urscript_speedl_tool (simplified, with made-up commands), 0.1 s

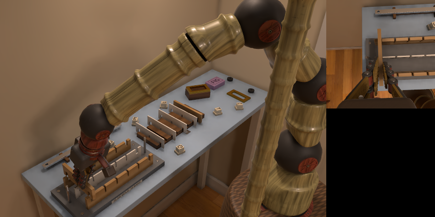R -215 720 695, -27 93 25, 69 0 73, 9. Camera 834, 1 56 83, 100 -2 0

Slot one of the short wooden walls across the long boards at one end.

speedl(in_tool([-0.013, -0.002, 0.041, 0.00, 0.00, 0.00]), a=5)
rq_move(255)
